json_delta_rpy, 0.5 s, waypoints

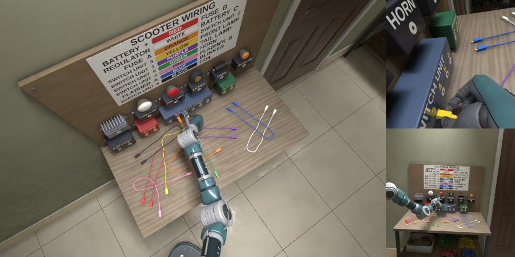R 446 -760 55, 69 -23 -69, -53 -81 -26, 0, tips 15 36 124, 16 57 126, 7 46 62, -10 43 56, -22 42 51. Base. Camera 194 -386 1127, 17 -29 -94, -86 -50 0

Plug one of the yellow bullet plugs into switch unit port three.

{"arm": {"position": {"x": -1.6, "y": 0.5, "z": 0.4}, "grip": 0.06, "thumb": {"thumb_x": -0.2, "thumb_y": -4.3, "thumb_z": 0.1}, "index": {"index_x": -0.4, "index_y": 3.2, "index_z": -0.4}, "ring": {"ring_x": -0.3, "ring_y": 0.0, "ring_z": 0.4}, "little": {"little_x": 0.7, "little_y": -0.8, "little_z": 0.8}}, "base": {"forward": 0.3, "left": -0.1, "turn_left": 0.1}}
